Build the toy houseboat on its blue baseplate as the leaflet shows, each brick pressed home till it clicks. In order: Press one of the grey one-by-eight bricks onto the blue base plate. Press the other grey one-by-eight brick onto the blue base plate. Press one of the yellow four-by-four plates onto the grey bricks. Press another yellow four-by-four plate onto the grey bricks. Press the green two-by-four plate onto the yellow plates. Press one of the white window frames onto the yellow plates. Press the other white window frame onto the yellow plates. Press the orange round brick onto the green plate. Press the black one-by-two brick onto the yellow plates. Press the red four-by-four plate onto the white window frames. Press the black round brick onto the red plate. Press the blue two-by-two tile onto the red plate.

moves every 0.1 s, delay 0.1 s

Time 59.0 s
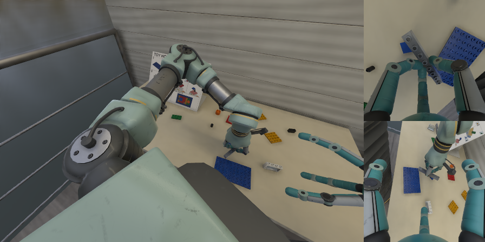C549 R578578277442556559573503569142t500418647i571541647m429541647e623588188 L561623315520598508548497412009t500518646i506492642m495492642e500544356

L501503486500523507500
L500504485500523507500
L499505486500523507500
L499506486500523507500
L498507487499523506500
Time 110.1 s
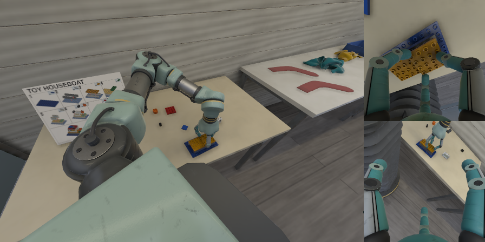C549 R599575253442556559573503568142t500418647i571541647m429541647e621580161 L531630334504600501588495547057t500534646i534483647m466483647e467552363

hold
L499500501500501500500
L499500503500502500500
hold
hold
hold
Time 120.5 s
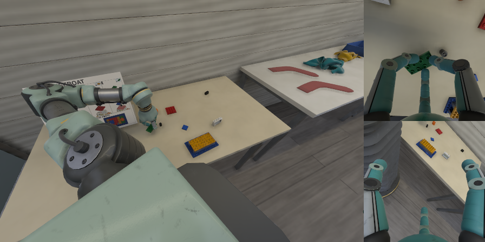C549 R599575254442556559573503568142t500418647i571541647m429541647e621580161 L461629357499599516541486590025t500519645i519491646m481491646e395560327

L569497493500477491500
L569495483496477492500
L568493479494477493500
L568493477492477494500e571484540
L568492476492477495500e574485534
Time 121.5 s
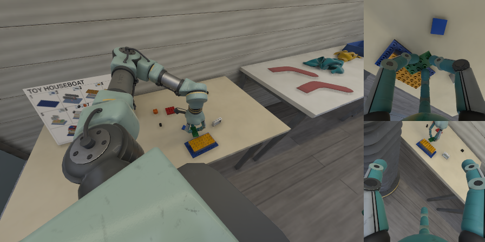C549 R599575253442556559573503568142t500418647i571541647m429541647e621580161 L522627345502600506471495595025t500519645i519491646m481491646e459548362

L540509484496485501500
L522508491498491501500
hold
L502500499
L499499500500500499500
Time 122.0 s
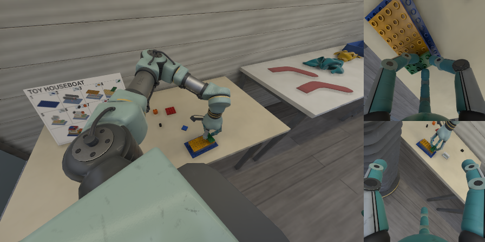C549 R599576253442556559573502568142t500418647i571541647m429541647e620580161 L535630340499600502455498589025t500519645i519491646m481491646e472550363

hold
hold
L500500500
L501501500500501500500
hold
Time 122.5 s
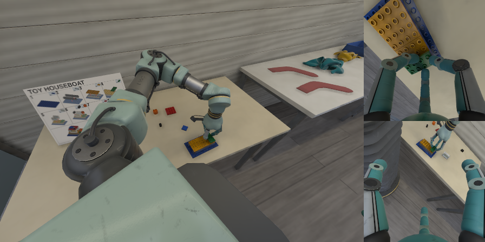C549 R599576253442556559573502568142t500418647i571541647m429541647e620580161 L535630340500600502455498589025t500519645i519491646m481491646e472550363

L500501500
L499501500
L499501500
L499501500
L499502499
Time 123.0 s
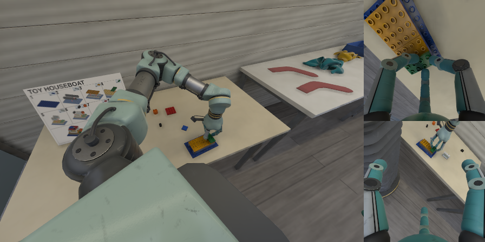C549 R599576253442556559573502568142t500418647i571541647m429541647e620580161 L535631340499600502455498589025t500519645i519491646m481491646e473551363

L499505499
L499507500
L499507500
hold
hold
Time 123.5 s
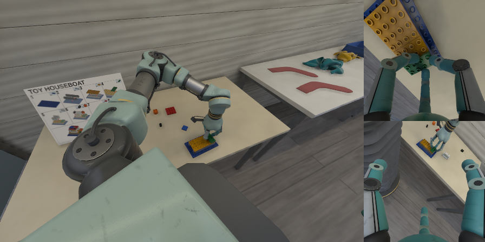C549 R599576254442556559573502568142t500418647i571541647m429541647e621581161 L536632340500600502455498589025t500519645i520492646m481492646e473552363

hold
Re503504505 L498501500t500491496i484506493m516506492
L498498500t500488494i480508490m520508489
Lt500492496i485505493m515506493
Lt500501500i495500499m505500498
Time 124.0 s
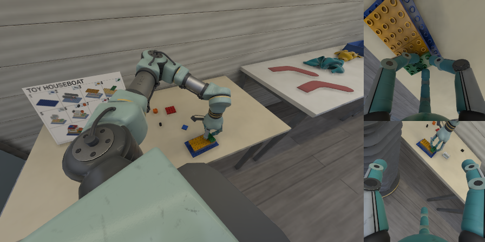C549 R599574254442556559573503569142t500418647i571541647m429541647e621579161 L536630340500600502455498589024t500519645i519492646m481492646e472550363

L499498499t500506502i502496501m498496501
L499498499t500507502i503495501m497495501
Lt500506502i503495501m497495501
Lm497496500
Lt500501500i501499500m499499500
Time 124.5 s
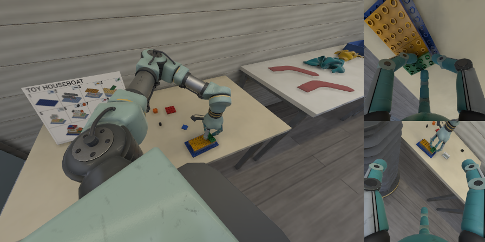C549 R599574253442556559573502568142t500418647i571541647m429541647e621579161 L535629340499600502455498589035t500526647i522487647m478487647e472550363

L499498500
L499493500
L499487498t500495500i497502500m503502500
L502488492t500489500i490506500m510506500
L504493487t500494497i493504497m507504497
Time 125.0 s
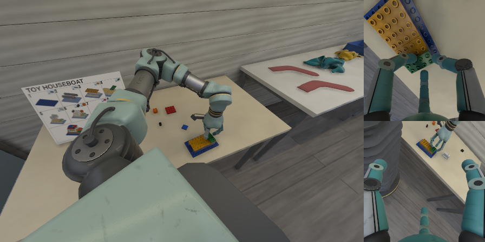C549 R599574253442556559573503568142t500418647i571541647m429541647e621579161 L535627340500600502455498589032t500523647i521488647m479488647e472549362

L504499488t500497500i498501500m502501500
L502502493t500499500i499501500m501501500
L500502497t500490497i489506495m511507495
L499502499t500498500i499501500m502501500
L499502499t500498499i498502499m503502499
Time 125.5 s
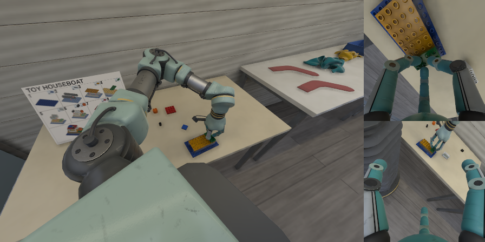C549 R599574253442556559573503568142t500418647i571541647m429541647e621579161 L537627337499600502455498589009t500513645i511494644m489494644e474549362

L499503500t500492496i491506495m510505495
L499505500t500499500i500500501m501500500
L499507500t500494498i492504496m508505496
L499508499t500506503i505496503m495497503
L499510499t500501501i500500501m500500501
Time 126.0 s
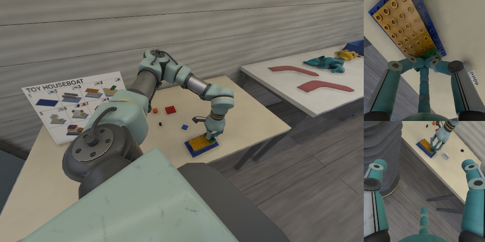C549 R599574253442556559573502569142t500418647i571541647m429541647e621580162 L537629337500600502455498589000t500509643i507496642m493496643e475550363

L499513499t500498500i496502499m505503498
L499515500t500496499i494503498m507504497
L499514500i494503497
Lt500498500i496502498m505503497
Lt500499501i497502499m504502498
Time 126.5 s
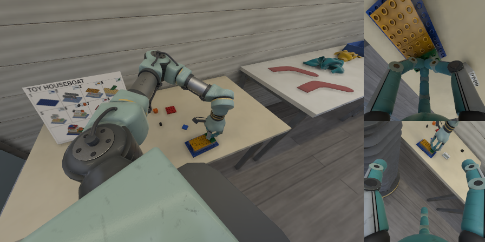C549 R599574254442556559573502568142t500418647i571541647m429541647e622580162 L537630338500600503455498589000t500508642i506497642m494497643e476551363

Lm503502498
Lm504502498
hold
L499510499
L499505498
L499500498
L499495498
L499491499t500499501i497501499m503502498
L499486499t500503502i501499501m499499501
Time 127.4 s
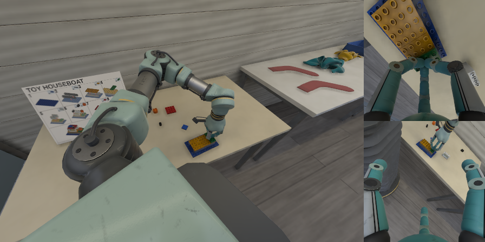C549 R599574254442556559573503568142t500418647i571541647m429541647e621579162 L537629337499600502455498589000t500508643i507497643m494496643e475550362

L501483505501499498500t500512503i511494503m489494503
L506481515504498495500t500516502i516490503m484490503
L513484530507496491500t500515501
L522491545510495487500e492497500
L528497554508494490500e501499500
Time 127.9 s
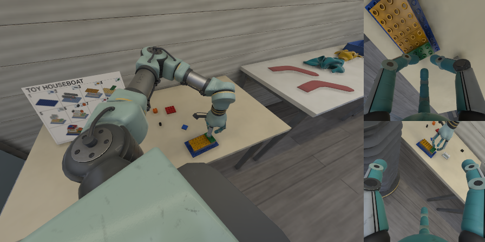C549 R599574253442556559573502568142t500418647i571541647m429541647e621579161 L539623341504600505453497588030t500524646i520489646m480488646e473547363

L530498559500494499500
L529498555493494506500i501500500m499500500
L524504545489495509500
L516508531491496508500
L508506517
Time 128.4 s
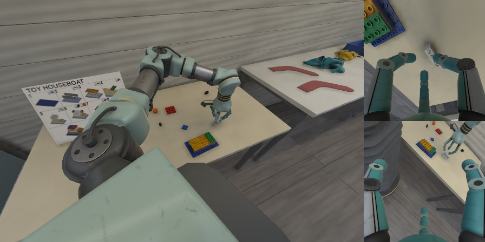C549 R599574253442556559573503568142t500418647i571541647m429541647e621580161 L552624365503600503446499584038t500527646i523487647m477487647e482548361

L502503507498499502500
hold
hold
hold
L500507499500501500500
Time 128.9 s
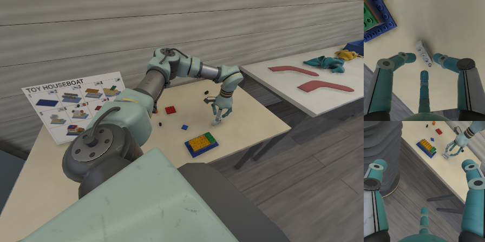C549 R599574253442556559573502568142t500418647i571541647m429541647e621580161 L553625368500600500444500583038t500527646i523487647m477487647e484548361

L501516498500502500500
L501523498
L501524499
L499521500
L499518500
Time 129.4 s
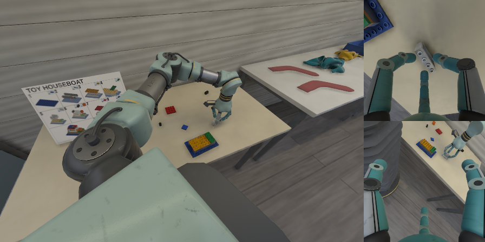C549 R599574253442556559573503568142t500418647i571541647m429541647e621580161 L554633368500600500446500584038t500527646i523487647m477487647e486553361

L499511499
L499506499
hold
Lt500497500i496502500m504502500
Lt500496500
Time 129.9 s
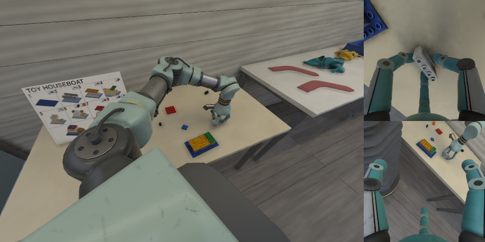C549 R599574253442556559573502568142t500418647i571541647m429541647e621580161 L553637367500600500446500584038t500527646i523487647m477487647e486555360

Lt500496500i496502500m504503500
Lt500496500i496503500m505503500
Lt500496500i496503500
Lt500496500i495503500m505503500
Lt500496501i495502500m505503500
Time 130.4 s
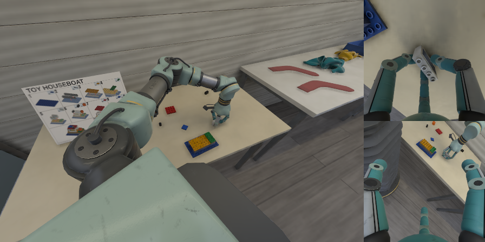C549 R599574253442556559573502568142t500418647i571541647m429541647e621580161 L553637367500600500446500584025t500521646i518490647m483490647e486556360

Lt500496501i495502500m505503500
Lt500495500i495503500m505503500
Lt500494500i495503500m505503500
Lt500494500i495503500m505503500
Lt500495500i495503500m505503500
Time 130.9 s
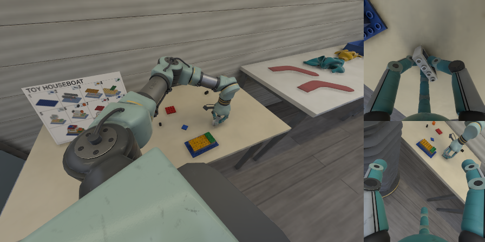C549 R599574253442556559573502568142t500418647i571541647m429541647e621580161 L553637367500600500446500584008t500513647i510494647m490495647e486555360

Lt500494500i495503500m505503500
Lt500495498i495503497m506503497
Lt500487492i485509488m516509488
Lt500480486i476515479m524515479
Lt500478485i475516478m525516477
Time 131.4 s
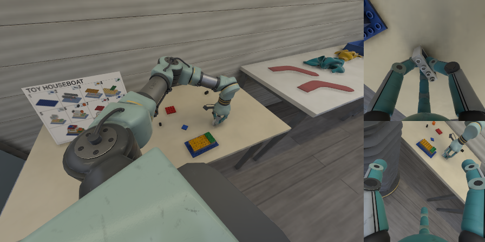C549 R599574253442556559573502568142t500418647i571541647m429541647e621580161 L553637368500600500446500584000t500509647i506496646m495496646e486555360

Li476515480m524515479
L499498499t500479487
L499495499m524515480
L499492500
L499487500
L499484500
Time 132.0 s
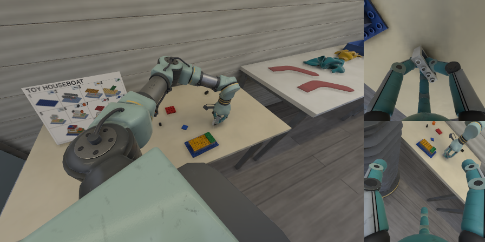C549 R599574253442556559573503568142t500418647i571541647m429541647e621580161 L553636367500600500446500584000t500509646i506496645m495497646e486555360

L499486499
Lm524516480
hold
hold
hold
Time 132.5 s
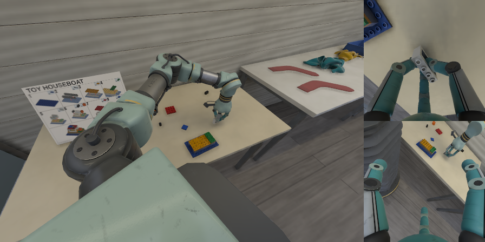C549 R599574253442556559573502568142t500418647i571541647m429541647e621580161 L553632367500600500446500584000t500509646i505496645m495497646e486553361

L496485495504501497500
L491474487507502494500
L481470473512503490500m523516480
L472476458513503487500
L466485447514504487500
L463491442512504488500i477515481e467499501
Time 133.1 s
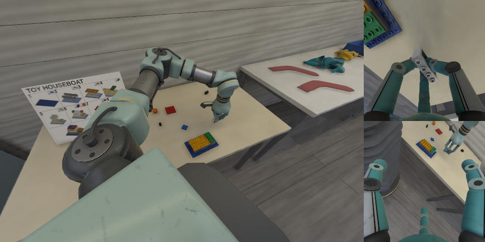C549 R599574253442556559573502569142t500418647i571541647m429541647e621580161 L548623359512598513448495585000t500509646i505496645m495497646e471548363

L463496441504504496500e480498501
L463498442495504505500e494498500
L464500444489504512500e505496500
L464504446486504516500m523517480
L470510456488503514500
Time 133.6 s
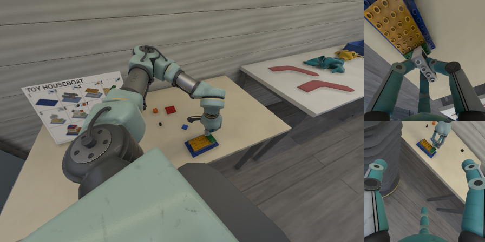C549 R599574253442556559573503568142t500418647i571541647m429541647e621579161 L533622335512598513453494588000t500509646i505497645m495497646e467546363

L478516469490502511500
L488515483494501507500
hold
hold
hold
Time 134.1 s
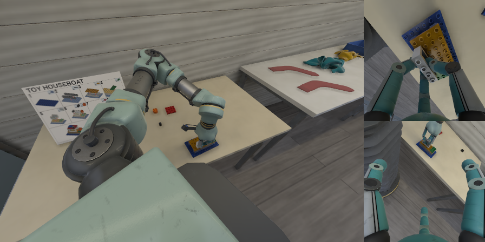C549 R599574253442556559573503568142t500418647i571541647m429541647e621580161 L525627324500600502456498590000t500509646i505497645m495497646e470550363

L499499499
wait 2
L500500499t500479486
L501501499500501500500
hold
L500501500
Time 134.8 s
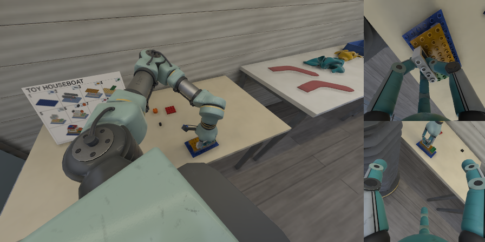C549 R599574253442556559573502568142t500418647i571541647m429541647e621580161 L526628324500600502457498590000t500509646i505497645m495497646e471550363

L499501500
L499502500
hold
L499502499
L499505500i478516482m522518480
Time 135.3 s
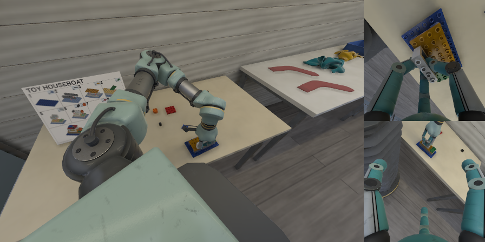C549 R599574253442556559573502568142t500418647i571541647m429541647e621580161 L526628324500600502457498590000t500509646i505497645m495497646e471551363

L499508500
L499510500
L499511500i478515482
hold
Lt500479487i475514480m525514479
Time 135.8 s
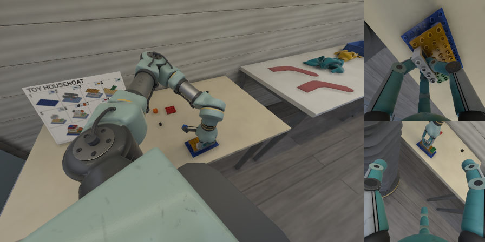C549 R599574254442556559573502568142t500418647i571541647m429541647e621580162 L526630324500600502457498590000t500509645i505497645m495497645e471552363

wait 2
L498504500
L498499500t500484491i481511486m519511486
L498498500t500494497i493504496m507504496
Lt500501500i501500500m499500500
Lt500502500i502499500m499499500
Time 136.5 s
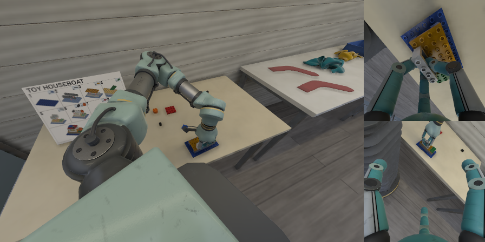C549 R599574254442556559573503568142t500418647i571541647m429541647e621580162 L526629324499600502457498590000t500509646i506496645m495497646e471552363

Lt500503500i503499500m498499500
Lt500504499i503499499m497499499
Lt500514500i511494500m488494500
Lt500512501i513493501m486493501
Lt500508501
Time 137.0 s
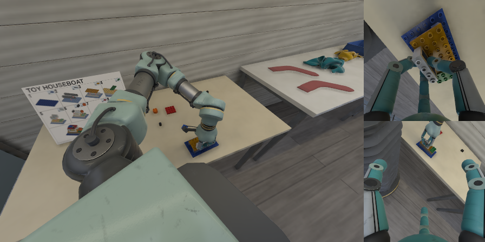C549 R599574253442556559573502568142t500418647i571541647m429541647e621580161 L526629324499600502457498590017t500520646i513492645m487492645e471552363

hold
L500498499
L500494499m499499500
L500488500t500502500i502499500m498498500
L499475500
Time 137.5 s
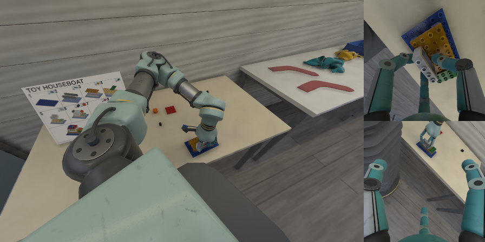C549 R599574253442556559573502568142t500418647i571541647m429541647e621580161 L526629324499600502457498590033t500525646i521488646m479488647e471551363

L496465502500501499500t500502500m498499500
L482466515501507499500e469477499
L466475530502513499500e444480497
L452487542503518499500e426488492
L446495545503520499500e421497486
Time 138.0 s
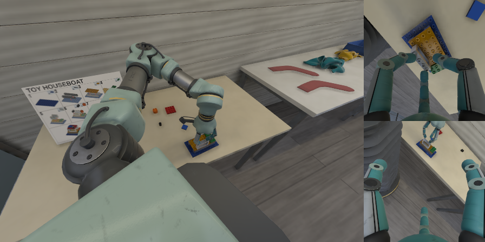C549 R599574253442556559573503568142t500418647i571541647m429541647e621579162 L521618328501600503462498593038t500527646i523487646m477486647e462544362

L443501544504521499500e421505480
L441503541506521500500
L439502538507521501500
L437502535509521502500
L435502531510520504500
